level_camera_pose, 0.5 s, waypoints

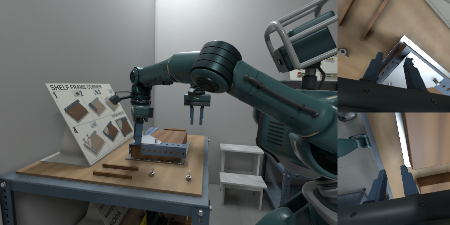R 125 165 849, 0 100 0, -98 0 19, 27. L -104 189 659, -8 100 5, -25 -7 97, 40. Base. Camera 1133, 0 15 99, 100 -2 0
R531541462500600500402500519027 L474547415492600505475493597040 B500500500

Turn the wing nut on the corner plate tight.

L474548423491599505460492591040 B499500500
